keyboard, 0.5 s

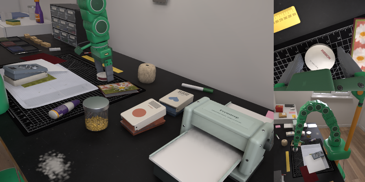R -119 357 880, 13 99 9, 58 0 -82, 80. Camera 375, 2 44 90, 100 -5 0

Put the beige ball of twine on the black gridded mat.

> d13 r37 s3 e1 j1
